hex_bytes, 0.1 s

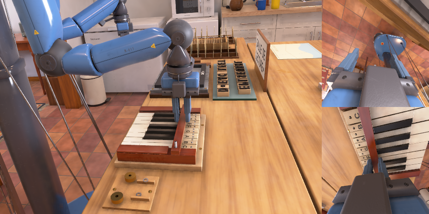R 30 354 671, 0 100 0, -98 0 18, 19. L -186 284 1236, 0 100 0, 17 0 -99, 94. Base. Camera 1294, -4 43 90, 100 9 0

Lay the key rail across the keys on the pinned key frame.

800800800800800800A36800800800800800800000800800800
